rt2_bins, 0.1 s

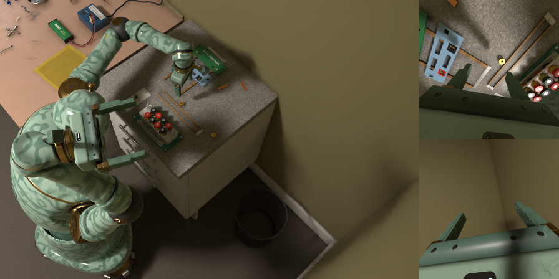R 349 -234 745, 99 3 10, 3 -100 -2, 110. L 539 285 84, 0 0 -100, -63 -77 1, 76. Base. Camera 378 -655 1508, 13 43 -89, 98 -22 4

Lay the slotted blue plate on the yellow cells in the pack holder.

0 128 128 128 128 128 128 0 138 147 125 128 128 114 78 128 128 128
